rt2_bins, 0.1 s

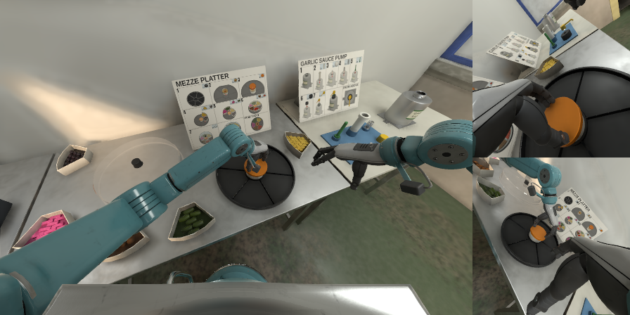R 399 -289 173, 0 0 -100, 73 68 0, 96, tips 15 -12 123, 24 106 124, 7 107 125. L 516 -80 66, 1 -1 -100, -72 69 -1, 64, tips 14 -5 124, 23 -84 125, 6 -85 125. Base. Head 0 52. Camera 144 1 568, 62 0 -78, 0 -100 0

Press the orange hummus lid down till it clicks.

0 128 128 128 128 128 128 0 128 128 128 128 128 128 128 128 128 128 128 128 128 128 128 84 129 127 129 128 128 128 129 129 128 128 128 128 128 128
